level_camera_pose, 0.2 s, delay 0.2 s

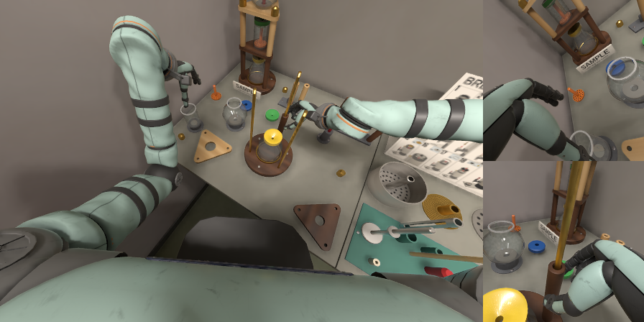R 138 410 337, -56 82 4, 6 -1 100, 20, tips 12 17 104, 13 63 105, 6 36 61. L -155 349 400, 0 100 0, -23 0 -97, 81, tips 13 10 103, 18 -89 104, 3 -90 105. Base. Head 4 55. Camera 1321, -1 90 43, 100 1 0
R534603334444582504506499600020t500500500i500500500m500500500 L461587350500600500477500403081t500500500i500500500m500500500 B500500500 E500500

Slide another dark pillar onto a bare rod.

R540595334443582504506499600020m500500501
